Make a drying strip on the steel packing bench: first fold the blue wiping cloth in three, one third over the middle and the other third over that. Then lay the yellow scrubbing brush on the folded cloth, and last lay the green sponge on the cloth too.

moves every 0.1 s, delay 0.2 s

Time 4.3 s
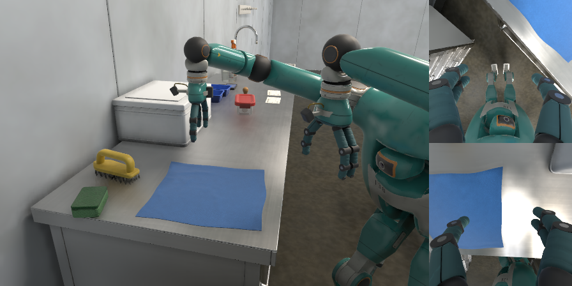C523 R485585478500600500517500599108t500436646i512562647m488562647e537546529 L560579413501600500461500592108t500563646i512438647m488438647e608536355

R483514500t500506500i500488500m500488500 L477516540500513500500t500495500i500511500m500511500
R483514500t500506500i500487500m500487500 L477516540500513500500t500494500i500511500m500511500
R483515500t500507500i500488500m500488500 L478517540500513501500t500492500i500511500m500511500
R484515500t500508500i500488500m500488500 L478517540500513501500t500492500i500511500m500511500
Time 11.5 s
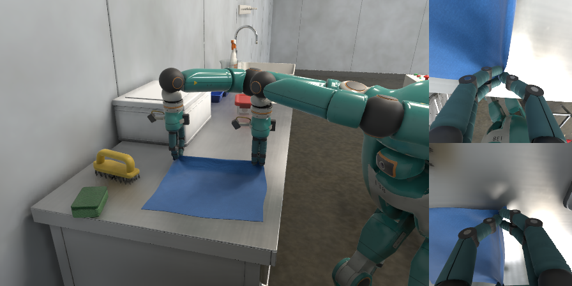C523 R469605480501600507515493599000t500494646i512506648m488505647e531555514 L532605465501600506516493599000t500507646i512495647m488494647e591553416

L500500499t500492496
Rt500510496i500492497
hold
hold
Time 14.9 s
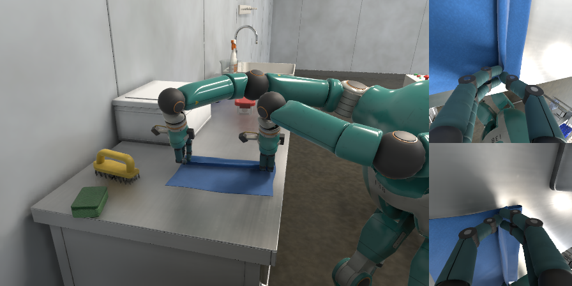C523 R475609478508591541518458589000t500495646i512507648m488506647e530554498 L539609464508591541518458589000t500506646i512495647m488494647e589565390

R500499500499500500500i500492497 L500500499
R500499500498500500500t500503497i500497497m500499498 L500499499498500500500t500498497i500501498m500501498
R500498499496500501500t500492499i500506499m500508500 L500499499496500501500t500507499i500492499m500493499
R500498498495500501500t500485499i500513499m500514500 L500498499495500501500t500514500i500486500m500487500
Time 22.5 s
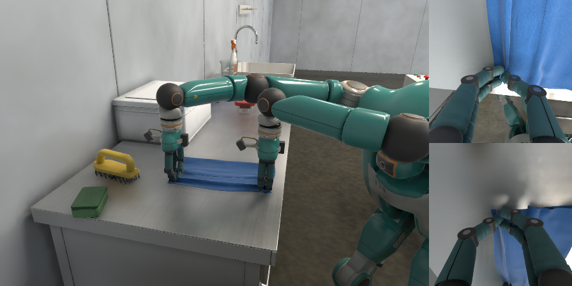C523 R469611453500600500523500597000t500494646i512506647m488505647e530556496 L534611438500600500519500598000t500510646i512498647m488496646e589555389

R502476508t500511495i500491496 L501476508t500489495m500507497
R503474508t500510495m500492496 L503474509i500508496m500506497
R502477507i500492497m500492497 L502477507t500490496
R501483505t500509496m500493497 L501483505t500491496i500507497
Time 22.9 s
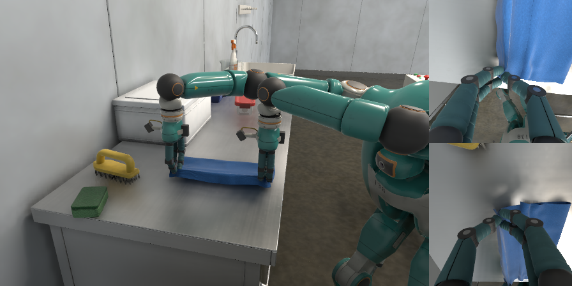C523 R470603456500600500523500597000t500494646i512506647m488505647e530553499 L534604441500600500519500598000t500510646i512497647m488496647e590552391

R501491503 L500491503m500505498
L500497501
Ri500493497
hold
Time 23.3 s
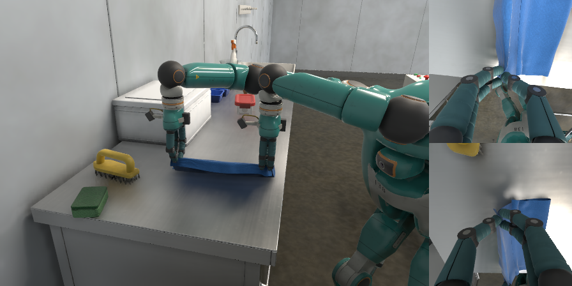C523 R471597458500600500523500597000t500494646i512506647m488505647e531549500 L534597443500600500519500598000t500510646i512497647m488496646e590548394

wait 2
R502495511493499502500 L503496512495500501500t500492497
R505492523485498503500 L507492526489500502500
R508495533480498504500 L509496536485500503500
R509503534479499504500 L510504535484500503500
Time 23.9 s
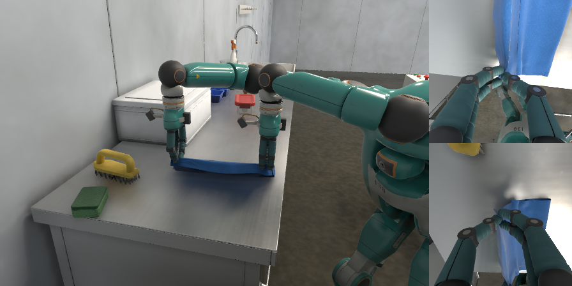C523 R471596459499600496522504597000t500494646i512506647m488505647e531549505 L535597444500600497519503598000t500510646i512497647m488496647e590547397

R508510527482499504500 L508512528487500503500i500507497
R506515521487499503500 L506517522490500502500
R504518515492499501500 L504519517494500501500
R502519512495500501500 L503519513496500501500
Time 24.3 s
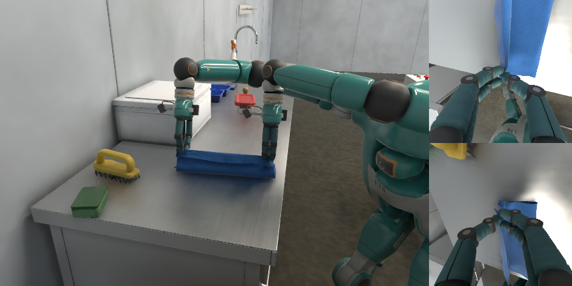C523 R474597471493595468519533593000t500494646i512506647m488505647e538552534 L538598458495597475518525595000t500510646i512497647m488496647e593545418

R501519508497500501500 L502518508
R501516505498500500500 L502517505499500501500
R501510502t500508496 L501510502
L500503501
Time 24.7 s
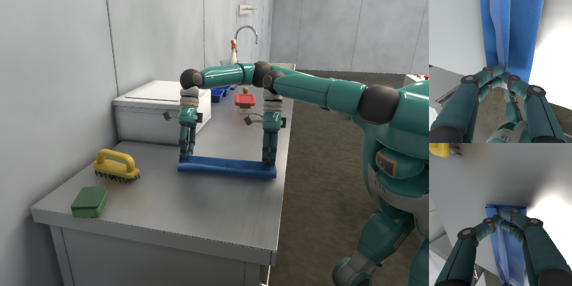C523 R476605477492591459517541589000t500494646i512506647m488505647e542554543 L540606464494595468518532593000t500510646i512497647m488496647e594550428

R500500500
hold
Rm500494497 Lm500505498
R500500500501500500500t500503498i500498498m500499498 L500500500501500499500t500497498i500501498m500500499
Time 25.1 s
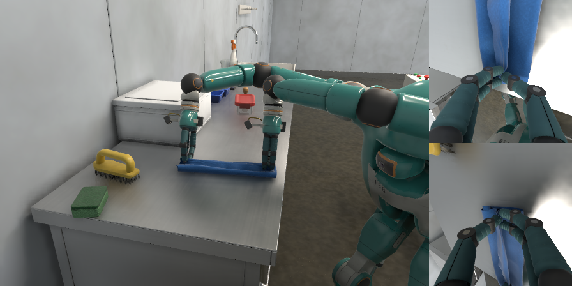C523 R476608477492591459518542589000t500494646i512506647m488505647e542554543 L540608465493595468518533593000t500510646i512497647m488496647e594552428

R500500501503500499500t500493499i500507499m500508499 L501500501503500499500t500505499i500491499m500491500
R500500502506500499500t500486500i500513500m500514500 L501499502505500499500t500511500i500484500m500485500
R500499502507500499500t500485500i500513500m500514500 L500499502507500499500t500512500i500484500m500486500
Rt500491500 L500499501505500499500t500508500
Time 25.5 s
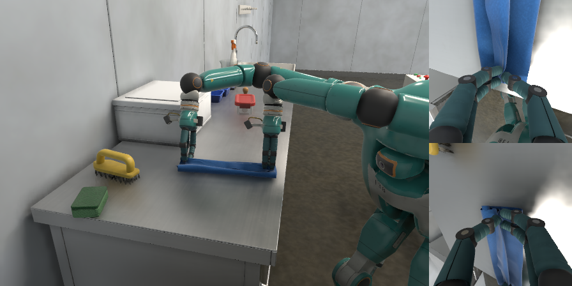C523 R476608478493592462518539590001t500491645i512509646m488509646e542554543 L540608465494595471518530594002t500511645i512493646m488492646e594552427

Ri500504500m500504500 L500500500t500503500i500495500
hold
hold
R499500495510499498500 L499499496508500498500
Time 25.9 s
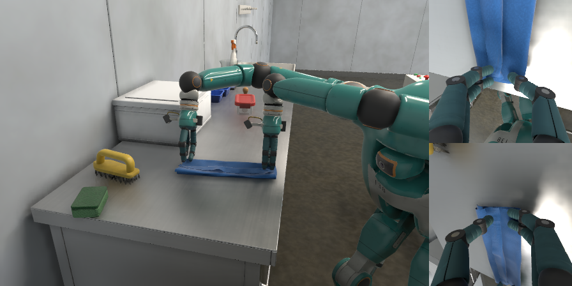C523 R476608478493594466518534592024t500479645i512520646m488520646e541554541 L540608466495597476518524595024t500521645i512480646m488481646e593551424

R498500490520499496500 L499499492515500497500
R497500486524500495500 L497499488518500497500
R498501488524501496500e483496451 L498500490518500496500
R499502495520500497500e488496460 L499501495515500497500
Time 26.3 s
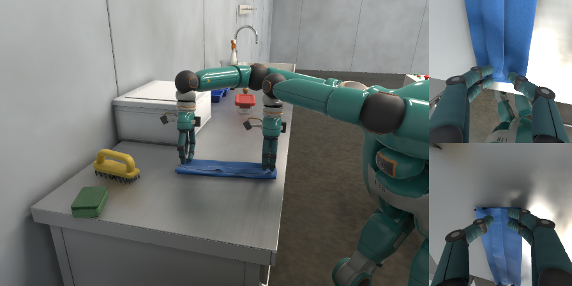C523 R475608476498599485518515597024t500479645i512520646m488520646e537554533 L540608464498600490519510598024t500521646i512480646m488480646e591551416

R500502500514500498500e493498473 L500503500512500498500
R502503508508500498500 L502503508
R503501514 L503501514502500499500
R504501520 L504501520
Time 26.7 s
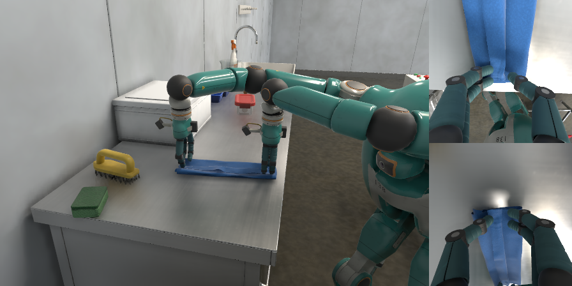C523 R475608475502599511519489598024t500479645i512520646m488520646e532553516 L540609463502599511518488598024t500521646i512480646m488480646e589555401

R504500522 L504500522
R504500522 L504500523
R504500521 L504500522
R504496519 L504497519
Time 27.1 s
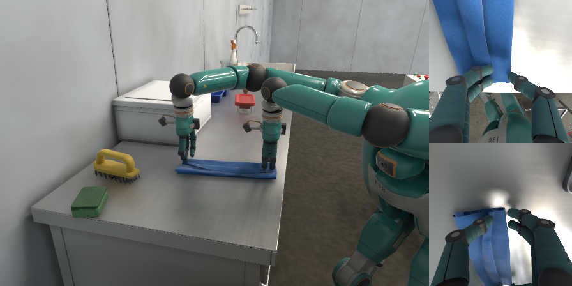C523 R477608484503599512519488597024t500479645i512520646m488520646e533553522 L541609471503599512519488597024t500521646i512480646m488480646e589555407

R503492516499500501500 L503492516499500501500
R502487512493500502500 L502487512494500502500
R502484508487500503500 L502485508490500502500
R501489505490500502500 L502490504492500501500
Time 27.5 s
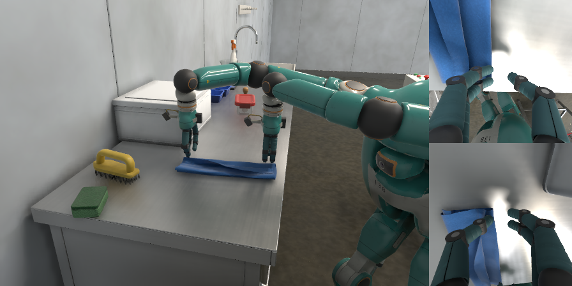C523 R478606491502599510519490598024t500479645i512520646m488520646e536551530 L543606479502599510519490598024t500521646i512480646m488480646e590554416

L501497501
hold
hold
R501500488501500499500t500503500i500496500m500496500 L495500489501500500500t500496500i500504500m500503500
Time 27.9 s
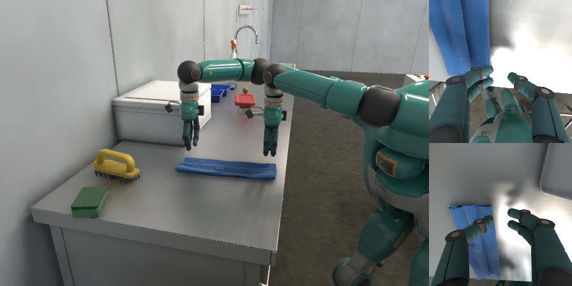C523 R479602493499600499519501598024t500479645i512520646m488520646e540550537 L543603481501600501519499598024t500521646i512480646m488480646e593550425

R502500475503500499500t500504500i500495500 L489500476502500500500t500495500i500505500m500504500
R501501465504500499500t500504500m500495500 L485500465503500500500t500495500i500505500m500504500
R501501463504500499500t500504500i500495500m500495500 L484500462503500499500t500495500i500505500m500504500
R501503467504500499500t500504500i500495500m500495500 L486502466502500499500t500495500i500505500m500504500
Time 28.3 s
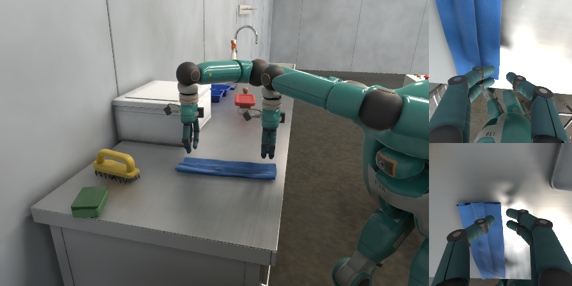C523 R479602486500600501519499598018t500482645i512517647m488517646e538550533 L540603474501600503519497598017t500518646i512483647m488483646e592551420

R501507472503500500500t500504500i500495500m500495500e492500474 L489506471502500500500t500495500i500505500m500504500
R500510479502500500500t500504500i500495500m500495500 L492510478t500495500i500505500m500504500
R499511486t500504500i500495500m500495500 L495511485t500495500i500505500m500504500
R499508494t500504500i500495500m500495500 L498508494t500495500i500505500m500504500
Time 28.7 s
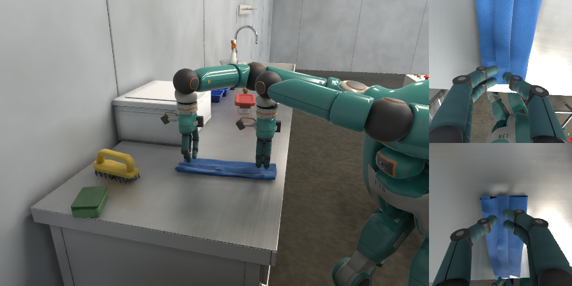C523 R479605472501600507519493598008t500486645i512511647m488511647e533551520 L535605459501600507519493598007t500512646i512489647m488487646e589552407

Rt500504500i500495500m500495500 Lt500496500i500505500m500504500
Rt500504500i500495500m500495500 L500500500t500497500m500505500
Rt500504500i500495500m500495500 Lm500505500
Rt500504500i500495500m500495500 Lt500497499i500503499m500501500
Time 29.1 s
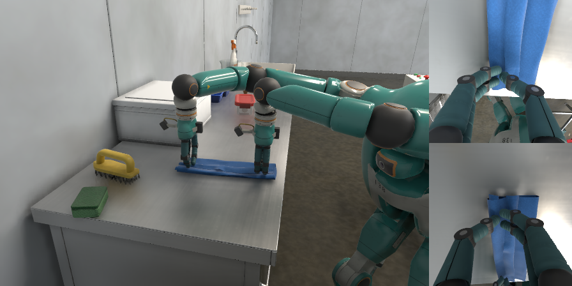C523 R479607469501600507519493598000t500492645i512505647m488505647e532552517 L534608457501600507519493598000t500506646i512495647m488492646e589554403

Rt500504500 Lt500496498m500501499
R500500500t500505500 Lt500497499
Rt500501499i500501499m500501499 Li500503499
Rt500501499 Lt500497499
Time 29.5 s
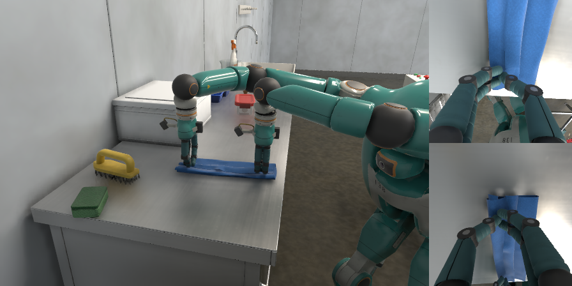C523 R479607469501600507519493598000t500494646i512503648m488503648e532552517 L534607457501600507519493598000t500505645i512495647m488494646e589554403

Rt500505498i500494498m500494498
Rt500505498 Lt500498499
hold
Rt500501499i500502499m500502499
Ri500502499m500502499
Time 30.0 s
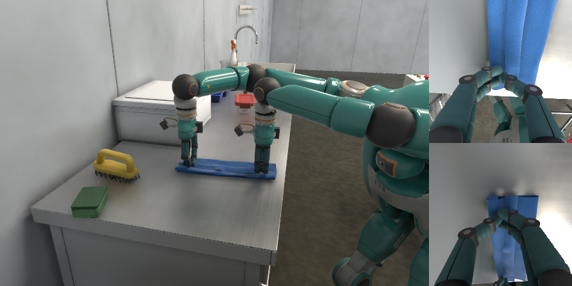C523 R479607469501600507519493598000t500494646i512502647m488502647e532552517 L534607457501600507519493598000t500505645i512496647m488494646e589554403

hold
R500501500t500502499i500499499m500499499
R499502498t500502499m500498499 L500502498
R499503497t500503499i500498499 L500504497
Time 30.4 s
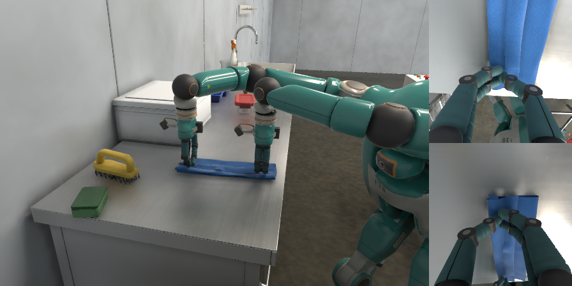C523 R479607469501600507519493598000t500494645i512504647m488504647e532552517 L534607457501600507519493598000t500505645i512496647m488494646e589554403

R500504498t500504499i500493499m500493499 L499504498
R500504499 L500503500t500497499i500503499
L500502501
R500502500 L500501500
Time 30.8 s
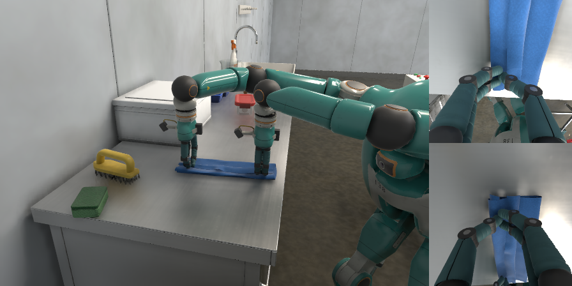C523 R479608468501600507519493598000t500495645i512504647m488504647e532553516 L534609456501600507519493598000t500505645i512496647m488494646e589555403

L500501500
R500501500 L500502500
L500501500
hold
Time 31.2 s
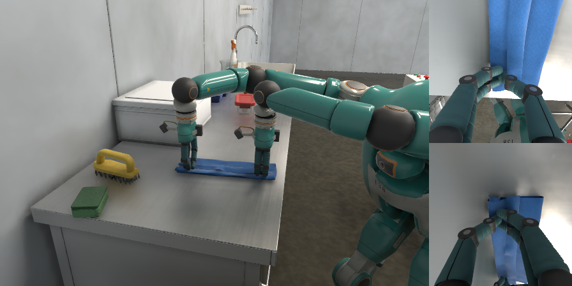C523 R479609468501600507519493598000t500494646i512502648m488502647e532553516 L534609456501600507519493598000t500504645i512496647m488494646e589555403

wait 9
R500501501t500504498i500497498m500497498 L500501501t500498499i500502499
R500502502t500494500i500508500m500507500 L500502503498500500500t500508500i500493500m500492501
R501503504t500480500i500523500m500523500 L500504505497500500500t500522501i500479500m500480501
R501502505t500473500i500524500m500524500 L501503506t500528500i500473500m500475500
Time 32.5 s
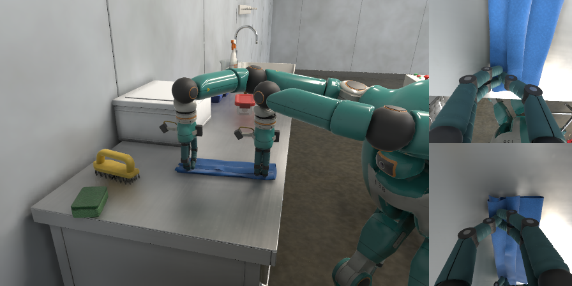C523 R479609468501600507519493598000t500494646i512502647m488502647e532553516 L534610456501600507519493598000t500504645i512496647m488494646e589555403

R501500506t500478499i500524499m500525499 L501502505i500478500m500479500
R501500505t500484499 L501502504t500513499i500483500m500483500
R501500505t500490499i500510500 L501502505i500488500m500488500
R501500505t500495500i500504500m500505500 L501502506t500502500i500491499m500491500
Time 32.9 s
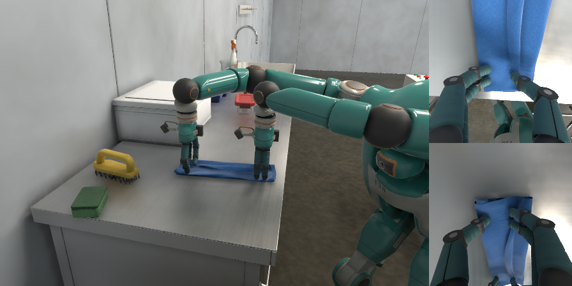C523 R479610471501600507519493598036t500471646i512524647m488524647e532553518 L534611458501600504519496598039t500529646i512474647m488473646e589555406

R501500506t500501500m500501500 L501501506500500500500
R500501506i500498500m500498500 L501501505t500498500i500500499m500499500
R500501505t500508499i500494499m500494499 L501501505t500492499i500508500m500507500
R501501505t500512498i500489498m500490499 L501501505t500488497i500513499m500513499
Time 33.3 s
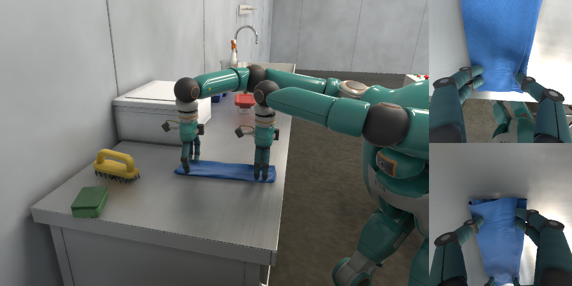C523 R480610473501600507519493598053t500462645i512533647m488533646e533553521 L535611461501600504519496598056t500535645i512462646m488462646e589555408

R501501504t500511498i500490498m500491499 L501501505t500488497i500512499m500513499
R501501503t500506499i500494499 Li500509499m500509499
R500501501t500502500i500497500 Lt500497500i500504500m500505500
Rt500500501i500499501 Lt500500502i500502501
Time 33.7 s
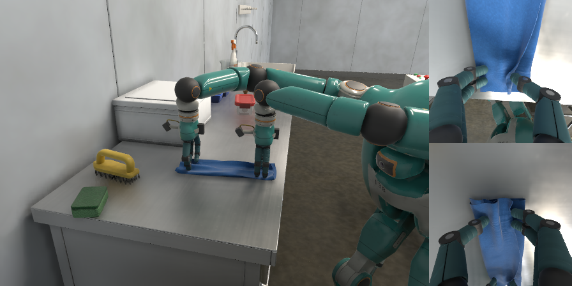C523 R480610475501600507519493598034t500473644i512524645m488525646e533553523 L535611463501600504519496598035t500524643i512473645m488471645e589555410

Rt500499501m500500501 Lt500502502i500500501m500500501
R500500500 Lm500500501
Rt500499501
hold
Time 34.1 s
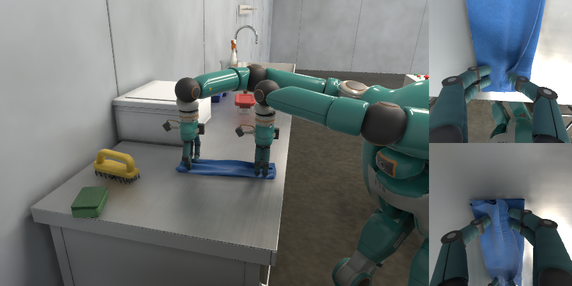C523 R480611475501600507519493598030t500475644i512522646m488523645e533553523 L535611463501600504519496598029t500522644i512476646m488476645e589555410

R500500501 Li500500501
R501499502m500499500 L499500502t500501501
R501499502 L500499503
R500499503 L501499504
R500500503 L501500503
R501500503 L500500503i500501500
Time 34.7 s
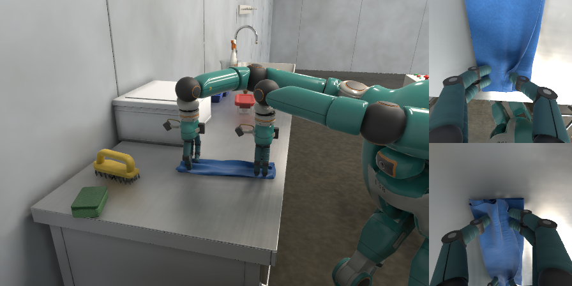C523 R480610476501600507519493598031t500474645i512522646m488522646e534553523 L535611464501600504519496598031t500524645i512476647m488476646e589555411

R501499504 L500499504
R501498505 L501498505
R501495505 L501495505t500499500
R501491504 L501491504
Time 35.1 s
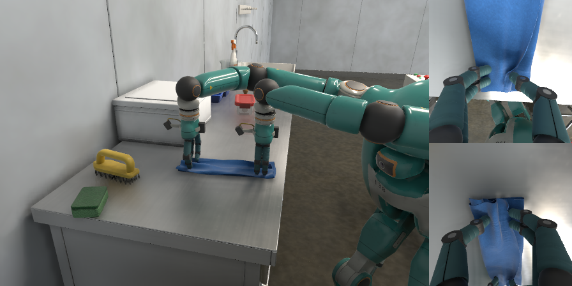C523 R481610477501600507519493598031t500474645i512522646m488522646e534553525 L535610465501600504519496598031t500524645i512477647m488475646e590555413

R501485502i500504501m500503501 L501486503t500502500i500499500
R500481501t500492501i500511501m500511501 L501481501t500511500i500490500m500492500
R500485500t500492500 L500485500
R500494500 L500494499
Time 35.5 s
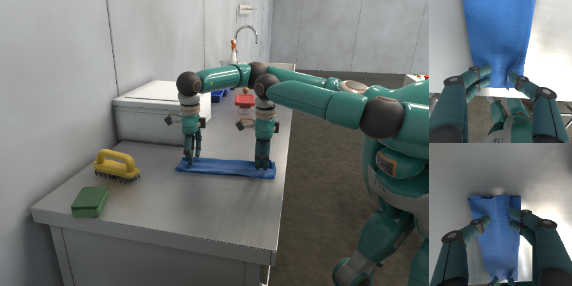C523 R481605479501600507519493598033t500473645i512523646m488524647e535551526 L536605467501600504519496598031t500524645i512476647m488475646e591552415

L500499500
hold
R500499500t500501500i500498500m500498500
R497491499500501501500t500502500m500497499 L505494494500499500500
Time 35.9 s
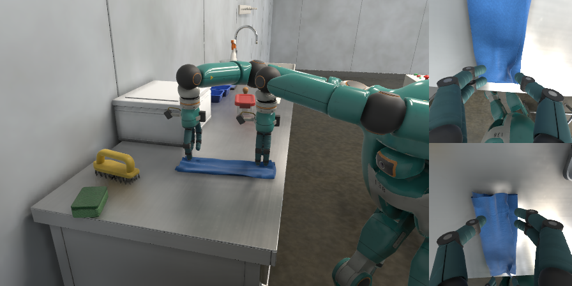C523 R481602479501600507519493598049t500466645i512532647m488532647e535550526 L536602467501600504519496598049t500534645i512467647m488468646e591551415

R493480497500501503500t500500501i500499500m500498500 L512486485500497500500
R487470494500502505500t500503500i500497500m500497500 L518481477500495500500
R480465492501502507500t500501500i500499500m500499500 L521480473500494500500
R471470490500504512500t500502500 L523481468499494500500
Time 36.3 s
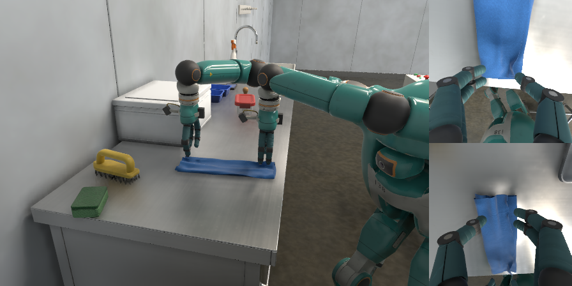C523 R479598479500600507520494598046t500467645i512531647m488531647e535549524 L538599464501600504517496599050t500534645i512467647m488468646e590549409

R464481487500507519500 L525484463499493499500
R459492485499508522500 L526488460500493499500
R456498483499507522500 L526492458500493499500
R455501484498507520500 L526494457499493499500
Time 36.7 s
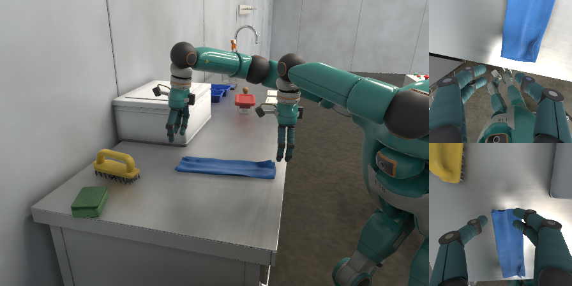C523 R467585474482598508527498596044t500469646i512529647m488529647e534545516 L548591450500600503507497600050t500534645i512467647m488468646e592544389

R456502484497506519500 L526495456499493499500
R457503485497505519500 L526495456499493499500
R458503485497505518500 L526495457499493499500
R464503487498505515500 L526494457499493499500
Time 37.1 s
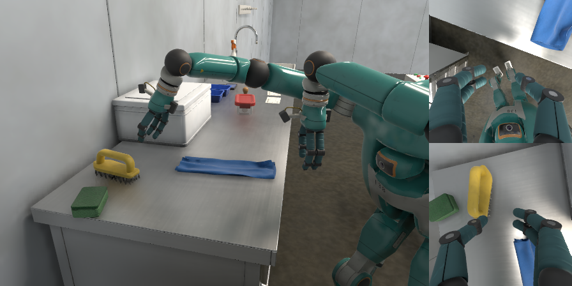C523 R447585467454588508536510593043t500469646i512529647m488529647e532547507 L560588431499600503496497600050t500534645i512467647m488468646e598542367

R473503490498504512500 L526494456499493499500
R484502494499502508500 L526495456500493499500
R494501498 L526495457500493500500e536496467
L526494457499493500500
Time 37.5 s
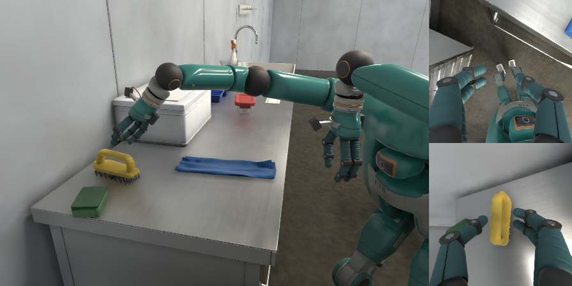C523 R431585462436576510539521590043t500469646i512529647m488529647e531551496 L571585412500600501485499599050t500534645i512467647m488468646e610542349

L526494457499493499500
L525495458499493499500
L524495460499493499500
L519496468499495499500
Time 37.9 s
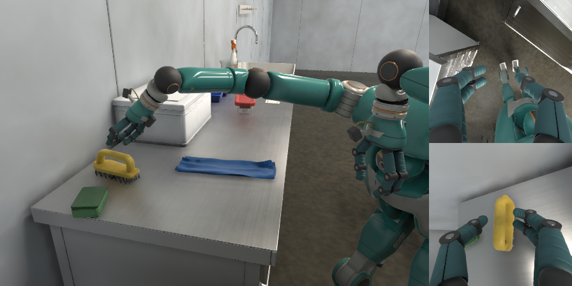C523 R429585461434574510538522590043t500469646i512529647m488529647e531552495 L583583392499600501474499597050t500534645i512467647m488468646e628542334

L514497477499496500500
L508498487
hold
hold
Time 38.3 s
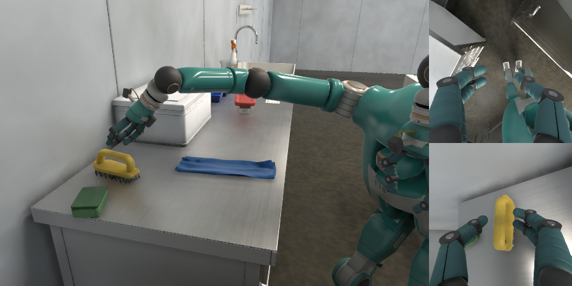C523 R430585461434574510538522590043t500469646i512529647m488529647e531552495 L592581378500600500466500594050t500534645i512467647m488468646e643542327

hold
hold
R495507498500501502500
R491514495500501503500
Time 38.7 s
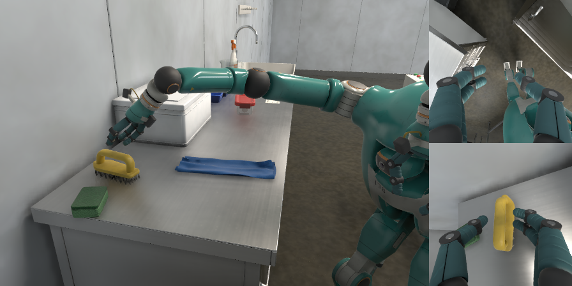C523 R429585461434574510538522590043t500469646i512529647m488529647e531552495 L593581377500600500466500594050t500534645i512467647m488468646e644542326

R491516495500501502500
R493514498
R495512500500500501500
R495511501
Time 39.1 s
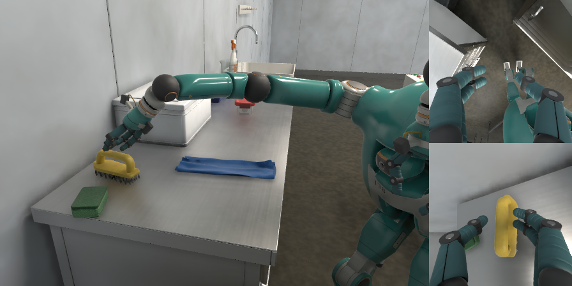C523 R427590460432573511539523589043t500469646i512529647m488529647e531555491 L592581377500600500466500594050t500534645i512467647m488468646e644542326

R497507501
R499503500
hold
hold
